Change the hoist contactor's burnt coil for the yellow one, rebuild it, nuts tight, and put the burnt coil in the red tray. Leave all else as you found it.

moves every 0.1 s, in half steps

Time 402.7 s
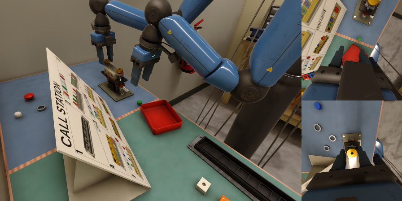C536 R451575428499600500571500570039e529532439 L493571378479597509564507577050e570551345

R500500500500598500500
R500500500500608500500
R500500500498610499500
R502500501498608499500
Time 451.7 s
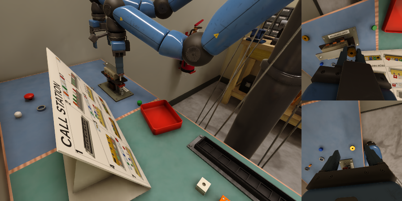C536 R437571472500600500576500566077e516518459 L470575407500600500535500406029e537535367

L500498500500392500500
L500498500500392500500
L500498500500390500500
L500498500500390500500
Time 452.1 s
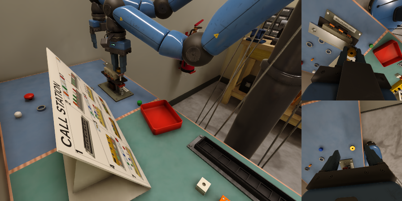C536 R437571472500600500576500566077e516518459 L470575407500600500593500462029e537535367

L500498500500392500500
L500498500500390500500
L500498500500390500500
L500498500500392500500
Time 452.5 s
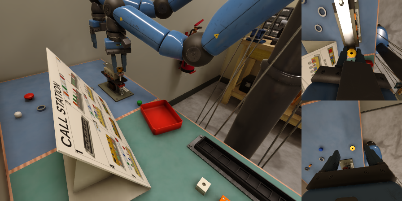C536 R437571472500600500576500566077e516518459 L470575407500600500590500543029e537535367

L500498500500390500500
L500498500500390500500
L500498500500390500500
L502496501498392499500
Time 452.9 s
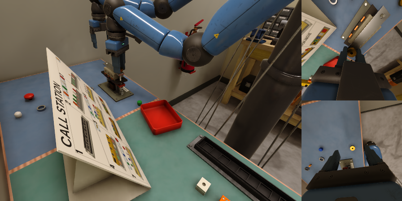C536 R437571472500600500576500566077e516518459 L470575407500600500529500596029e537535367

L502496501500392500500
L501496498500390500500
L501496498500394500500
L500496500500414500500
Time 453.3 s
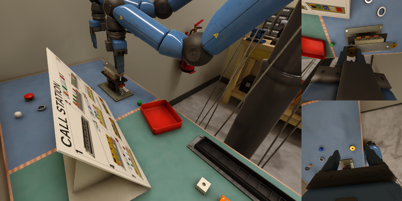C536 R437571472500600500576500566077e516518459 L470574407500600500452500588029e537535367

L500496500500440500500
L500498500500468500500
hold
hold
hold
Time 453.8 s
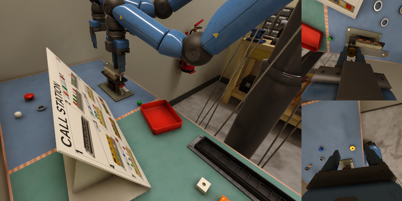C536 R437571472500600500576500566077e516518459 L470574407500600500435500576029e537535367

R506500485 L503494499
R514500469 L503490495500502500500
R525500445500502500500 L508486479501508503500
R533498424 L514486457503516507500
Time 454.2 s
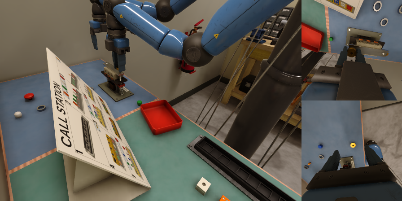C536 R440571465500600500576500565077e519522455 L471572405499600500437499578029e537536366

R541498408 L522496432504524509500
R544498403 L526508413502532508500
R544498403 L530530411499534502500
R543500404 L529550415495536492500
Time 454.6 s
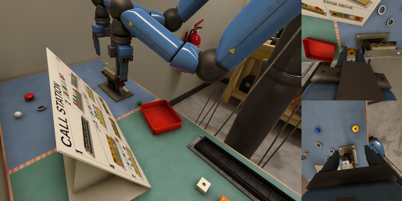C536 R449571444500600500576500565077e527531446 L476574388495600503456495590029e547544356

R542502406 L528564421493536491500
R541502408 L526570425495536492500
R537506415 L524572433498534496500
R533514429 L520572440500528500500
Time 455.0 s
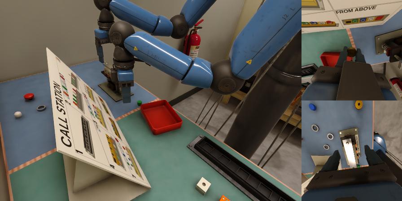C536 R457571424500600500576500565077e533535438 L481589371501600500481500598029e556548348

R522530455 L515572460499518502500
R509544477 L508566479499510502500
R502558492 L501552494
R500560500 L500538500
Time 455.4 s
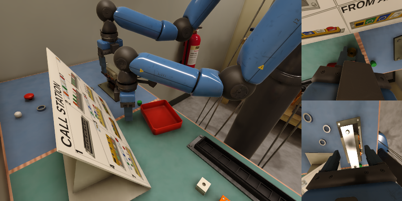C536 R461581417500600500576500565077e537537436 L483604365500600500491500600029e561550345

R499548502 L501520503
R499532502499500502460 L500508500500500500519
R502518501499500502460
R503508499500500500460
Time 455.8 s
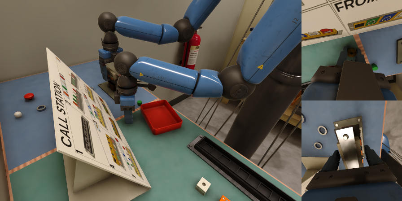C536 R461589418500600500576500565071e538538436 L483607365500600500491500600034e561550345

R500502500500500500460
R498500499500500500460
R500500500500500500490
R500500500500500500490
